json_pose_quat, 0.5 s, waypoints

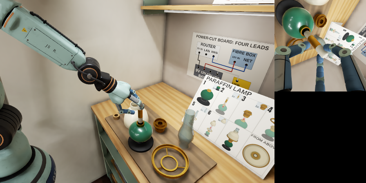R 464 -37 236, 67 -6 -74, 74 -6 67, 32, tips 0 -36 146, 16 8 148, -16 8 148. Camera 266 -525 613, 32 80 -50, 92 -39 -2
{"arm": {"position": [0.464, -0.037, 0.236], "rotation": [0.265, 0.685, 0.634, 0.242], "gripper": 0.032, "thumb": [0.000, -0.036, 0.146], "index": [0.016, 0.008, 0.148], "middle": [-0.016, 0.008, 0.148]}}

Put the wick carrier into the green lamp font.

{"arm": {"position": [0.465, -0.037, 0.228], "gripper": 0.017, "index": [0.006, 0.006, 0.144], "middle": [-0.005, 0.007, 0.144]}}
